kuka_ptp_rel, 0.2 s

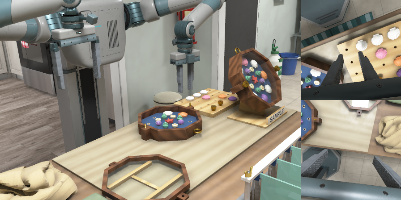R joints 112 69 -93 122 -74 101 -126, 463 -380 266, 0 0 -100, 0 -100 0, 128. L joints 109 35 -120 129 -90 66 77, 463 154 94, 0 -1 -100, 22 98 -1, 42. Torso joints 654. Base. Camera 1359 -962 566, -66 66 -34, 72 69 -5

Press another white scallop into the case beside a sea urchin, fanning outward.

R: PTP_REL {A1 -0.04, A2 0.00, A3 -0.02, A4 -0.08, A5 -0.03, A6 -0.02, A7 -0.08}
L: PTP_REL {A1 -0.67, A2 2.96, A3 -1.51, A4 1.06, A5 -2.23, A6 -0.28, A7 4.77}
